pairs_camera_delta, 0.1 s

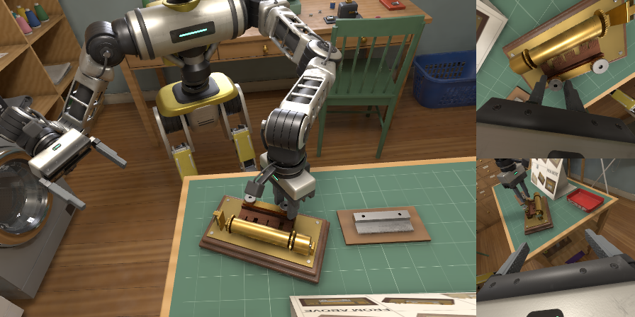R -284 49 614, 82 57 3, -43 66 -61, 110. L 100 100 626, 10 71 70, -51 -57 65, 34. Base. Camera 1413, -10 -71 -70

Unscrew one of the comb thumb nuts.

R: position x=+0 y=+0 z=+0 | L: position x=+0 y=+0 z=+0 rotation rx=+2.4 ry=+20.5 rz=+20.4 | base forward=+0 left=+0 turn_left=+0.0
